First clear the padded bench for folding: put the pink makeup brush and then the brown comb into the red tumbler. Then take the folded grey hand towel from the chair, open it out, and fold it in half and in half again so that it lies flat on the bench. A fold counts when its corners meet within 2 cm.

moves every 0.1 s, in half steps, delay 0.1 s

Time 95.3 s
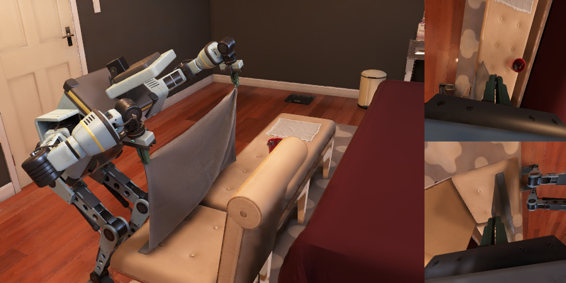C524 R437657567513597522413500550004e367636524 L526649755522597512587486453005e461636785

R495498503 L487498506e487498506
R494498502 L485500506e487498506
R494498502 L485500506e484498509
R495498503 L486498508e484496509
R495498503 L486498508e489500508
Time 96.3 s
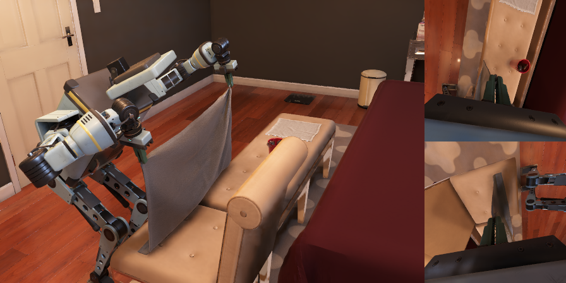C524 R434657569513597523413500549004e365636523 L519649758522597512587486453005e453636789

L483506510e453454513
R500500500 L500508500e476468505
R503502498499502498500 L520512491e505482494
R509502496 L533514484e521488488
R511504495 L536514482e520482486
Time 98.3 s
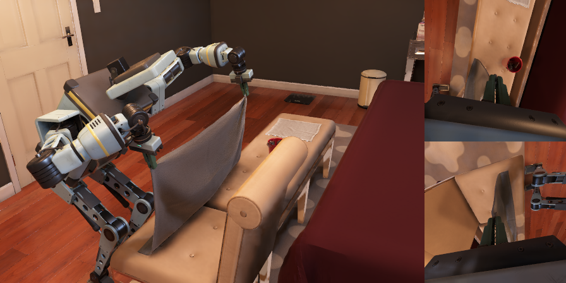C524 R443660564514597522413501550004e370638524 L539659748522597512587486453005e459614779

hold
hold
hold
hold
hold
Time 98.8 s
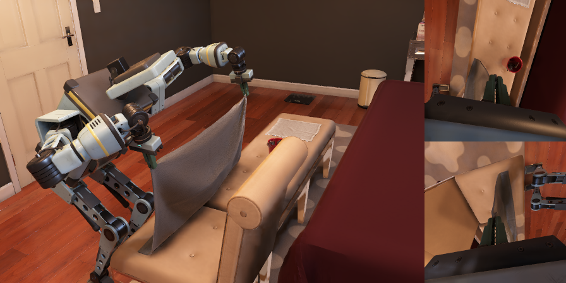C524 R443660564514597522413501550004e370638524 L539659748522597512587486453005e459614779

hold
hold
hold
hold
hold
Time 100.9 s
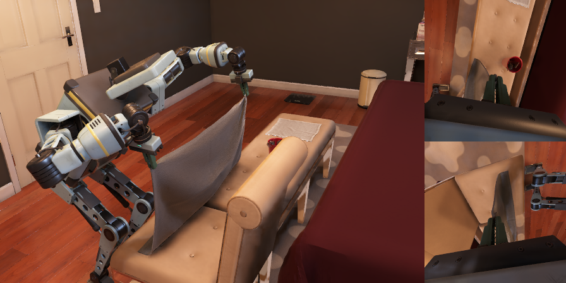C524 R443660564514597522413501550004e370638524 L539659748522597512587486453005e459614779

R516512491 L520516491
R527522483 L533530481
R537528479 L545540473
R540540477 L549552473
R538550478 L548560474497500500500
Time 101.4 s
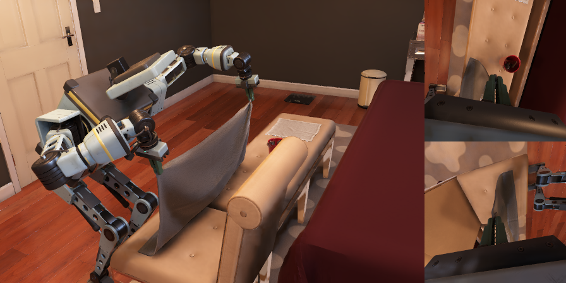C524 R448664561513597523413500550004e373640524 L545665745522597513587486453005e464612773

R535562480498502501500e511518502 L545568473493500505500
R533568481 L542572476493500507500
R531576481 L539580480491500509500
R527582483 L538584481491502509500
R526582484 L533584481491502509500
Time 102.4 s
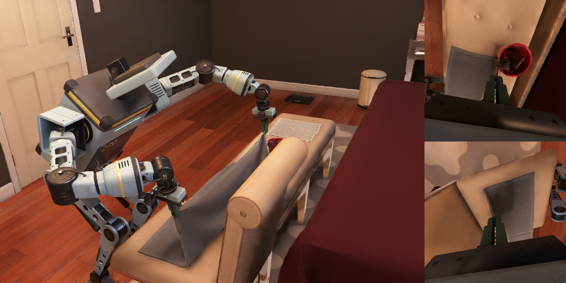C524 R461705554512597522414499551004e379655526 L561708735507600499589494454005e486628753

R448572527 L451566527486500512500
R443572530503500500500 L446566531486502512500
R444568532 L444564532486502512500
R443570533501498502500 L444566532486500512500
R443568530 L448562530486500512500
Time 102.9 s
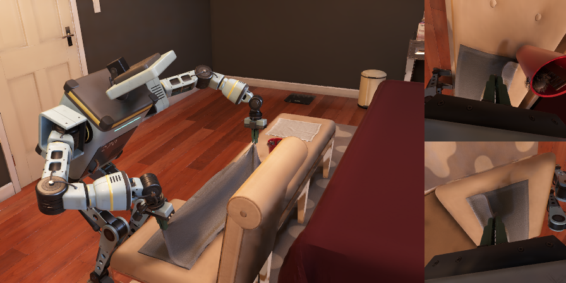C524 R448723560512597523413499550004e368662525 L549724742497599487588497453005e482637762

R448562527e470514499 L451556527488502511500
R461548520 L462544522491500509500
R478528513503500500500 L476528515493500505500
R487514506 L487514506
R497504502
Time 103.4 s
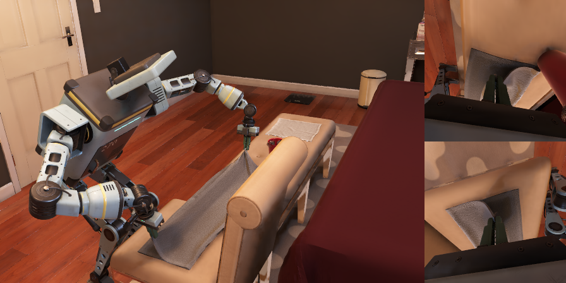C524 R436738567511597524413498549004e361666525 L538738749489597477588500453005e479644768

hold
hold
hold
hold
hold
hold
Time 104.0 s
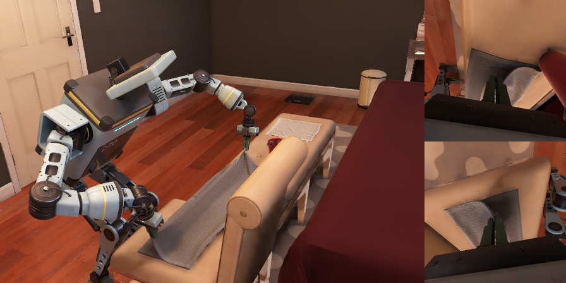C524 R436738567511597524413498549004e361667525 L538738749489597477588500453005e478644769

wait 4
R490506503499500498500 L492508506
R477516509498500497500 L479516512499500498500
R460528516497500495500 L462528522497500495500
R447536523495500493500 L451538527495500493500
R441540527496502491500 L446544531495500493500
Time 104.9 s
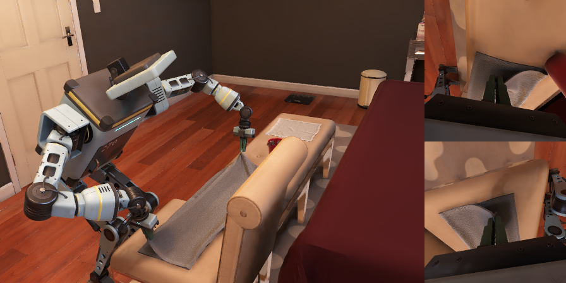C524 R430742570513597522413501549004e357667525 L532742752491597476588497453005e475645773

R442542526496502491500 L448544530495500493500
R458542517497500492500 L462542522498500494500
R478540511497500495500 L478542511499500496500
R498538501e507510503 L497540500
R508536497 L507536495
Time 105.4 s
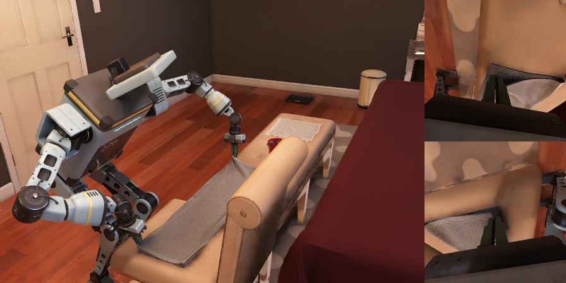C524 R420753575520596519413508549004e348671526 L522754757495596474588491453005e467649780

R509524496 L510526493
R504516499 L507516495
R503508498 L503508498
hold
L500500500
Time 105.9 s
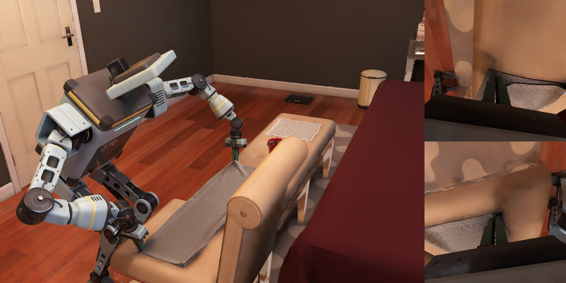C524 R421758574520596518413508549004e351673526 L523759756495596474588491453005e472650775

hold
hold
L499500506
R500500500500500500528 L499500508499500498528
L499500508
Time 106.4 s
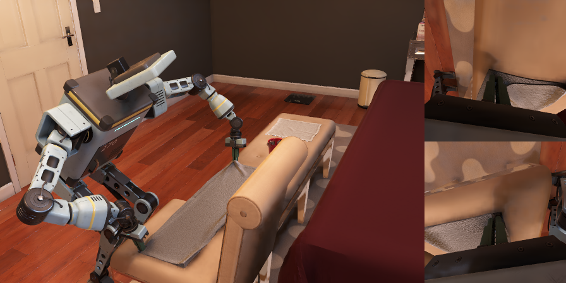C524 R421758574520596519413508549005e351673526 L523759757495596474588491453005e472650776

L500502503
hold
hold
hold
R501496502 L500496500
R500478500 L500478500
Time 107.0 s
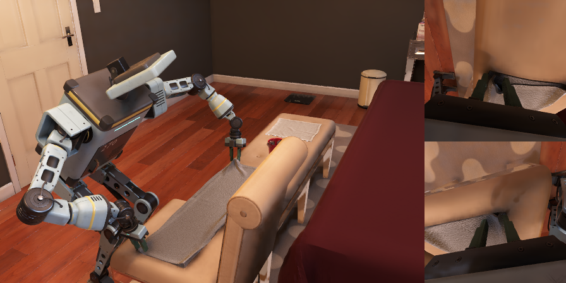C524 R421758574520596518413508549032e351673526 L523759758496596473588490453033e472651776

R500458500500500500512 L500458500500500500512
R500442500 L498442501
R501438502 L500438500
R500460500 L500460500
hold
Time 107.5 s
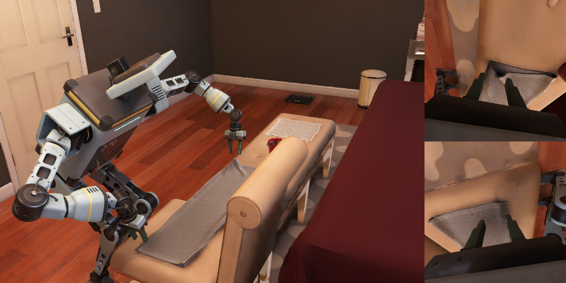C524 R421746574520596518413509549044e349669525 L523746758496596473588490453045e465648782

hold
hold
R504506499495500503500 L500502497503494500500
R509512496491502509500 L503502493504486502497
R517522493484504519500e558516503 L505504487507474503500
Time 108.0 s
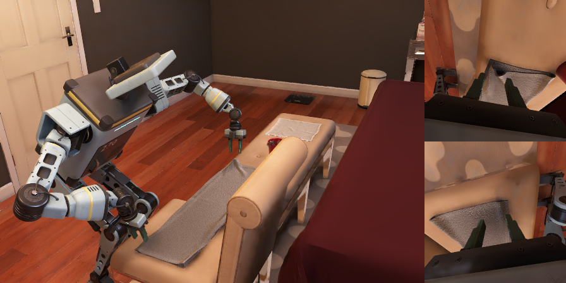C524 R422746574518597516413508549044e349668525 L523746757497597474589491456045e464648783

R519530492478504525500e580522509 L506508481508466504496
R520536493479502522500 L507508478510462503500
R515540494484502519500 L507508478511462505500
R507542495 L507508478511462505500
R503536498497500502500 L505508479511462505497
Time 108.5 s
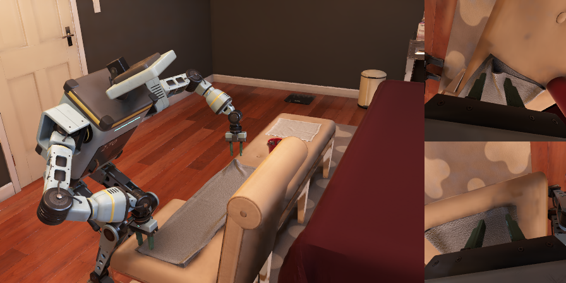C524 R427755572500600501414500551044e366675528 L525748752500598482599497485040e466646781

R500522500 L505508479510462503500
L507508478510462503500
L505508479511462505500
L506508481511462505496
L505510482511460505500
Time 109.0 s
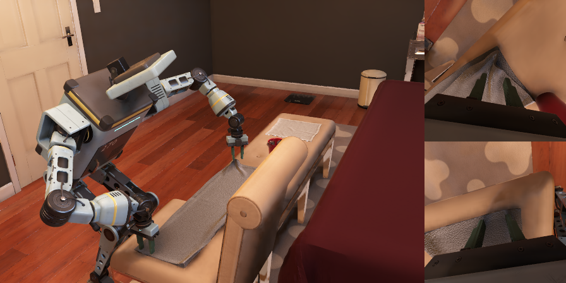C524 R427759572500600500414500551044e368677529 L526750747502600491599500517037e473643774

L506512484510462503500
L506520484510470503500
L504528485507478503500
L503534490503488500500
L500534497
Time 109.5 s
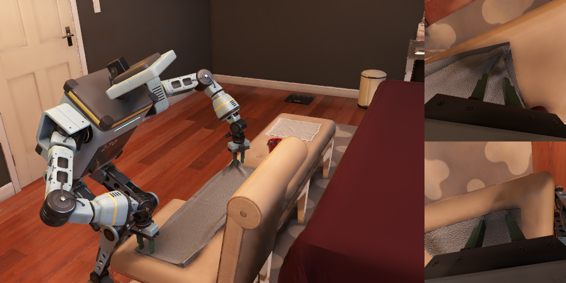C524 R427759572500600500414500551044e368677529 L528755742500600500589500545033e482641764

L500522500
L500508500
L500500500500500500497
L500500500500500500496
hold
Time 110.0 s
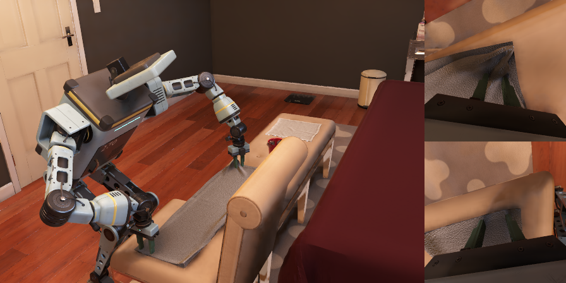C524 R427759572500600500414500551044e368677529 L528760742500600500588500547029e484644761

L500500500500500500503
hold
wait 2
L500504500
L500506500
L500508500
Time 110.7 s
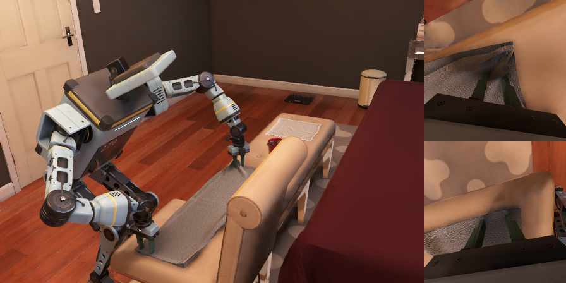C524 R427759572500600500414500551044e368677529 L528760742500600500588500547032e484644761

L502510499
L500510500
L500510500
L500500500
hold
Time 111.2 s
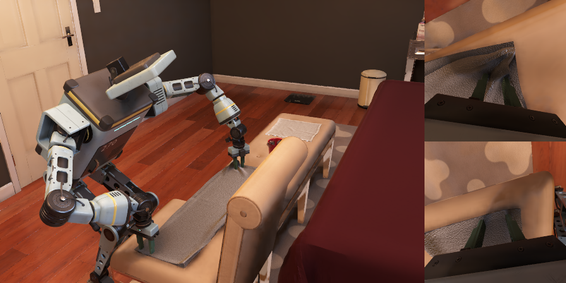C524 R427759572500600500414500551044e368677529 L528762742500600500588500547032e484645760

hold
hold
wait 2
R500502500
R500506500
R500508500
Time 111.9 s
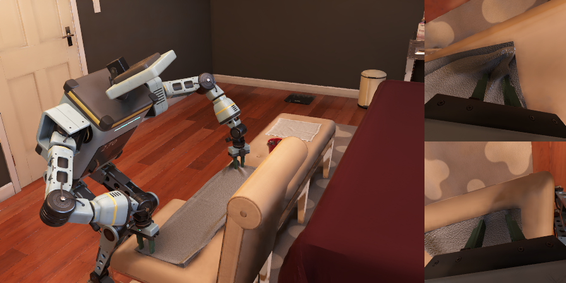C524 R427759572500600500414500551044e368677529 L528761742500600500588500547032e484645761

R500510500
R500510500
R500510500
R500498500 L500500500
hold
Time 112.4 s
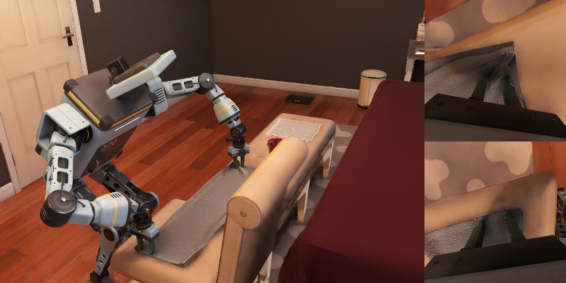C524 R427761572500600500414500551044e368678530 L528761742500600500588500547032e484645761

hold
hold
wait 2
R503502498 L504502502500500500507
R509502496 L505502504500500500514
R513502494 L506502505
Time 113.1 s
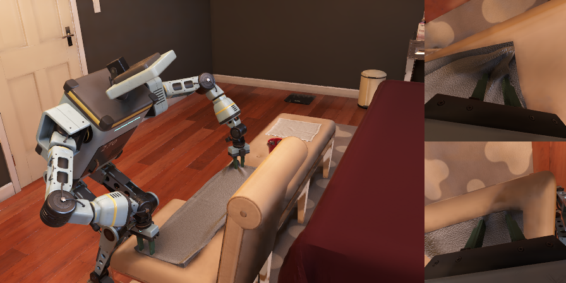C524 R427760572500600500414500551044e368678529 L528761742500600500588500547037e484645761

R514502492 L506502505
R514502492
R513500494
R509500496
hold
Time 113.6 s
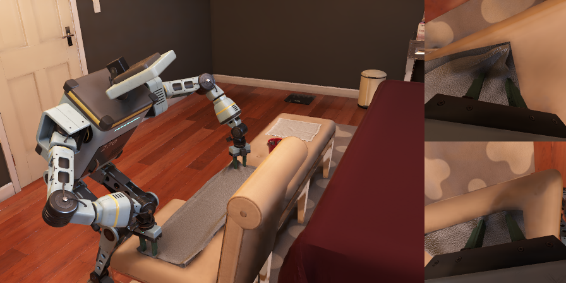C524 R430760570500600500414500551044e369678530 L529761743500600500588500547046e484646761

R502502499
hold
R500502500 L500500500
R497502502 L500494500
R492502503 L500484500
R487502506 L502472499
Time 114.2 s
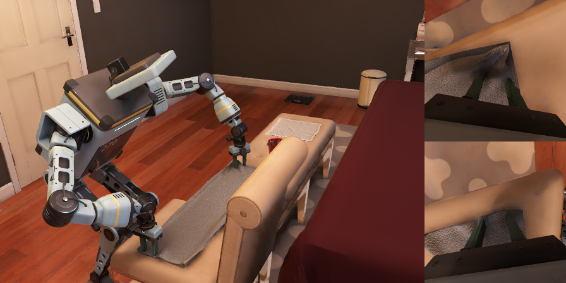C524 R430760570500600500414500551044e370678530 L529760743500600500588500547046e484645761

R484498509 L505464497500502500495
R486484508 L513468491504514499500
R496470501500500500494 L518478485508528501495
R515462494 L523486481510534500500
R534464486500500500484 L525490480510534500495
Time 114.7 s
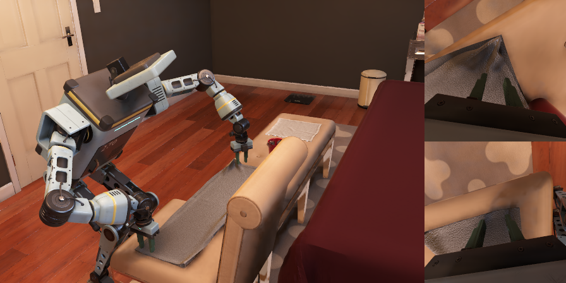C524 R427756571500600500414500551038e367677529 L532753741500600504594498534036e484641761

R562470473e538482502 L527492476510536500500
R586478462500500500488e555484508 L528492478510536500495
R595484455e561492513 L527492479510536500500
R593490454500500500493e560498519 L528492480510536500494
R591494455e561500523 L527492479510536500500
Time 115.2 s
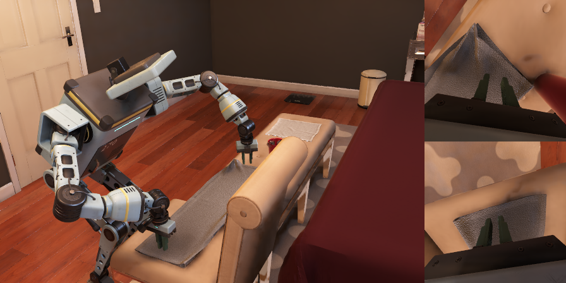C524 R447749562500600500414500551008e378674530 L539750735503599513600497501021e489641752

R585500457500500500495e559500524 L529494479512536499491
R563502468 L539496475512536499500
R541500478 L551496469509534499495
R519500489 L557498467509534499500
L555502471509532499495
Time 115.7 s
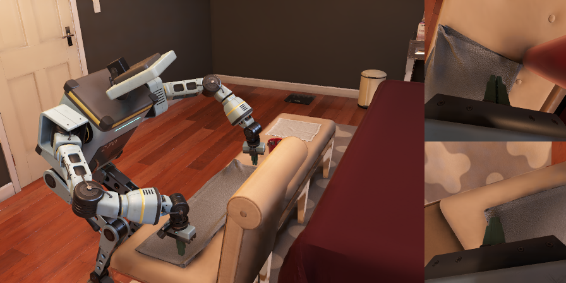C524 R464749554499600501414499551000e391674536 L550749728509598520595498469002e493643742

L543502477507524500500
L527500486504514499500
L513500494502508499500
hold
L500500500500500500500
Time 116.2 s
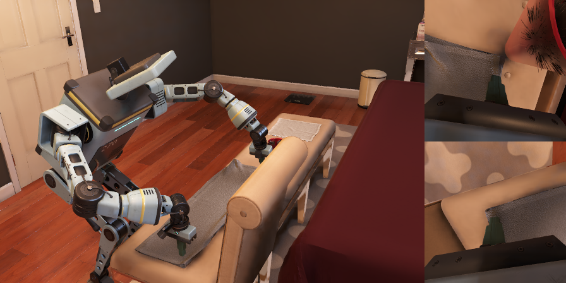C524 R464749554500600500414500551000e391674536 L558749723512597523588500453000e495648733

hold
R500502500 L500502500
R500510500 L498512497503500498500
R500522497 L496522491509500496500
R500532497 L494532487511500495500
R500536497 L495538489509500496500
R502534499 L498536494505500497500e500532483
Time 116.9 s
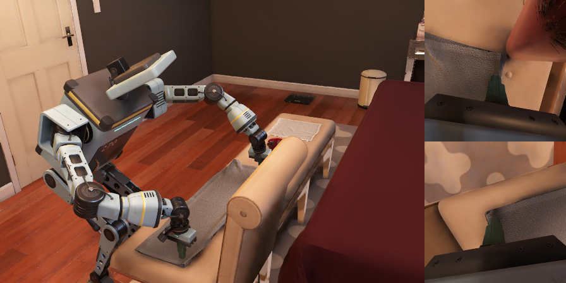C524 R464752553500600500414499551000e392676537 L557752722514595527588500453000e496650729

R502530499 L502530496e498532494
R507516495 L508516497e499526496
R511506495 L513506494
R517500493 L520500491
R516500491 L519500489
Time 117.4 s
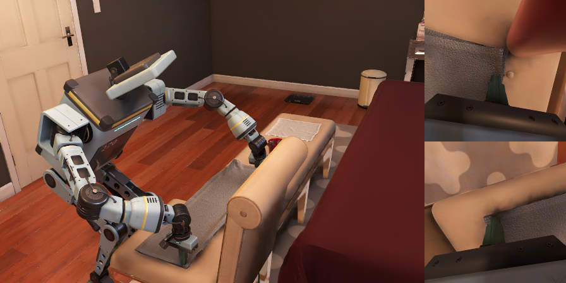C524 R465759552500600500414499551000e394679539 L558760720516594530588500453000e496657726

R513500491 L516500491
R509500496 L511500495
R506500498 L505500497
hold
hold
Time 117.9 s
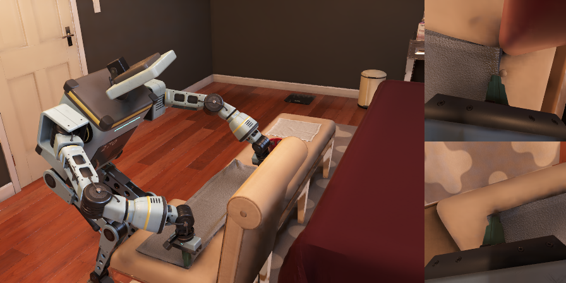C524 R468759551500600501414499551000e396679541 L562760718516594530588500453000e495661722

hold
R499490498 L500492500
R497482500 L500484503503500500516
R494480502 L493478515508500497500
R487486506 L486480525514500492526
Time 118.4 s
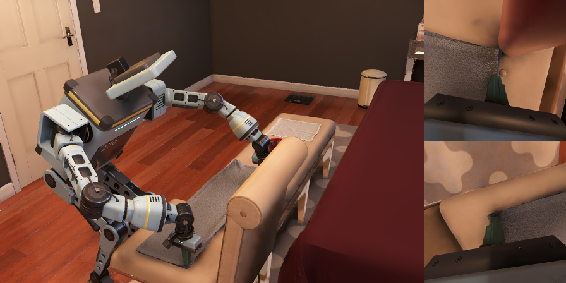C524 R468757551500600500414500551000e396678540 L562757719516594531588500453006e495659723

R485498506 L482492527514500492500
R488512504 L485504523513500494500
R494520502 L489512515e499506508
R502522499 L496514505e499516508
R509514496e512500506 L500512503e498514504
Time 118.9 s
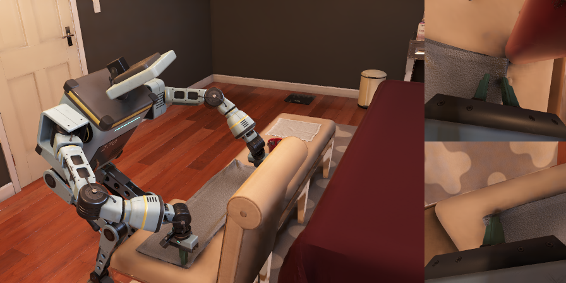C524 R465758552500600500414500551000e393678539 L558757724521589540588500453026e496654725

R514506492 L500508500
R517498490499500498500 L502504499
R513500494 L499504498
hold
hold
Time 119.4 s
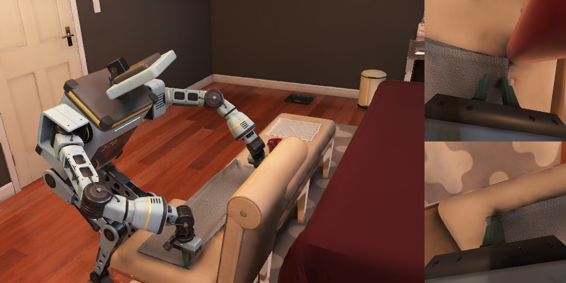C524 R469760550500600500414500551000e396678541 L558759724521589540588500453026e496656725

hold
L500502500
L500508500
L500512500
L500512500
L500512500
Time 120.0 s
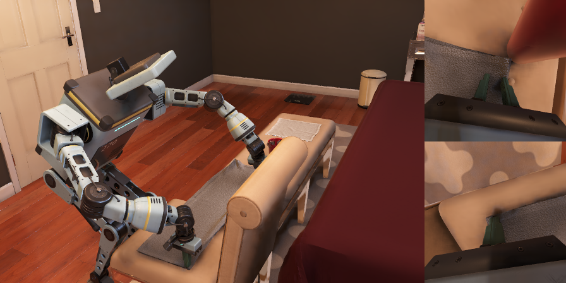C524 R469760550500600500414500551000e396678541 L558760724521589540588500453026e496657725

L500500500
hold
hold
hold
hold
hold
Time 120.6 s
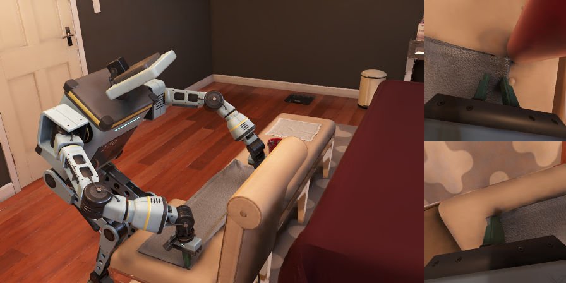C524 R469760550500600500414500551000e396678541 L558760724521589540588500453026e496658725

L503502500500498500492
L504502499500498500490
L506502498500500500490
L506502498500500500492
L507500495500500500493
L505500497
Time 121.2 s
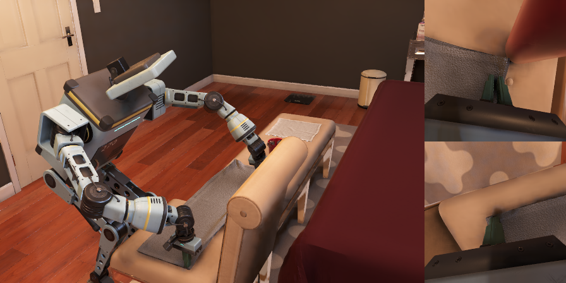C524 R469760550500600500414500551000e396678541 L559760724521589540589500454009e495659724

L505500497500500500495
hold
hold
hold
L506502498
L509502496
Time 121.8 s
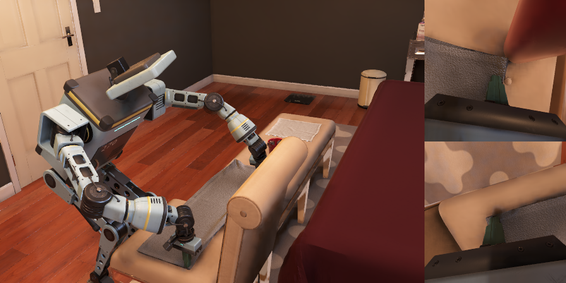C524 R469760550500600500414500551000e396678541 L560760723521589540589500454000e495659723

L511500495
L511500495
L513502494
L511502495e497518495
L507500495e497512502
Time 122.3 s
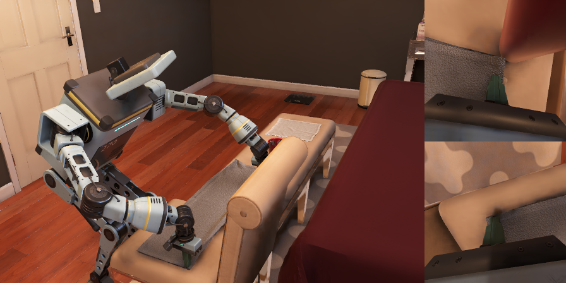C524 R469760550500600500414500551000e396678541 L563760722521589540589500454000e495663720

L503500500
hold
hold
R500492500 L500492500
R500480500 L500482500
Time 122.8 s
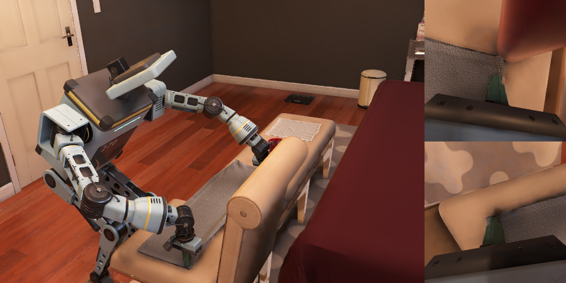C524 R469760550500600500414500551000e396678541 L564760721521589540589500454000e495664720

R498468501 L498470501
R490462507500500500510 L492462506
R462464522 L469462519494500502500
R431470537500500500515 L441470534487500506500
R412478545e435486463 L424478544484500509500
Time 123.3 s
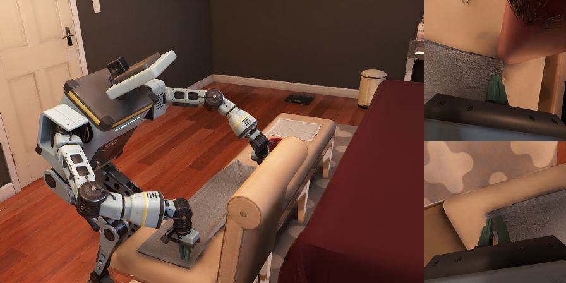C524 R465752552500600500414500551010e392675537 L561752723521590539589500454000e496654728

R407486549501500502511e435486467 L417484549483500510500
R405492550e437492473 L416490554481500511500
R404496551501500502509e439498479 L421494558481500511500
R406502547e442500484 L426498565478500513500
R414506544501500502503e450502489 L432502567475500513500
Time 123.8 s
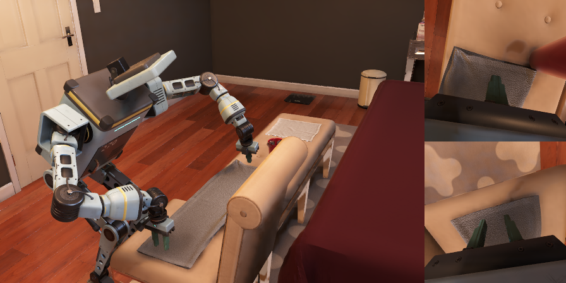C524 R440748565501600500414501551041e375673529 L540748737513596524589500454000e487642756

R434506535 L436506572475500513500
R459502522 L444506569478500513500
R481502508 L458506552483500510500
R495502503 L474504536487500506500
L487502516
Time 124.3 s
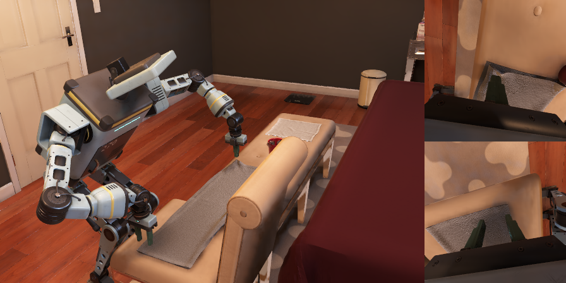C524 R425749572500600500414500551044e366673527 L524749754502600503589500454000e469646779

hold
hold
hold
R500508500 L500512500
R497518500 L500524500
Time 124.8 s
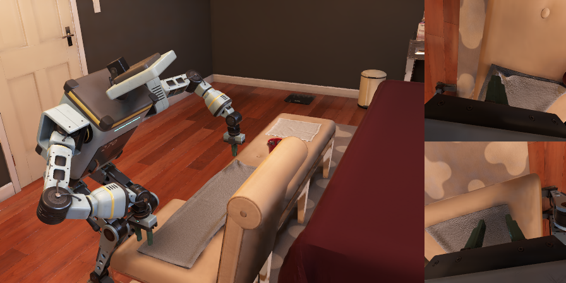C524 R426749572500600500414500551044e366673527 L522750756500600500589500454000e466647781

R497530500 L500534500
R497536500 L498536501
R496534501 L500524500
R496526501 L500508500
R498514501 L500500500
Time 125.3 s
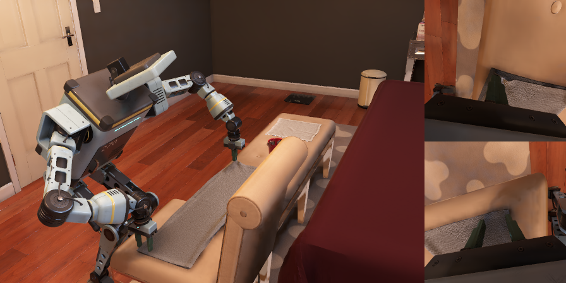C524 R425757572500600500414500551044e366677529 L522757756500600501589500454000e471648777

hold
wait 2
L500502500
L503506498
L505508497
L507508495
